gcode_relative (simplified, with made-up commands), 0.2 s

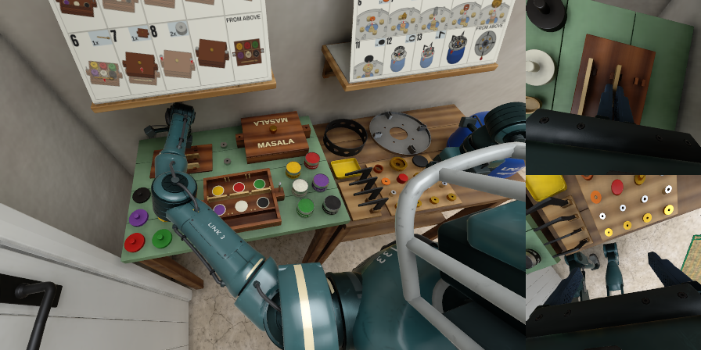R 320 -201 153, 0 0 -100, 0 -100 0, 110. L 561 571 29, -3 43 -90, 100 7 0, 5. Base. Camera 33 263 686, 54 -1 -84, -6 -100 -3

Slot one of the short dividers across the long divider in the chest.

T2 G91 G1 X0.1 Y0.1 Z5.9 A0.0 B0.0 C0.0 S0.2
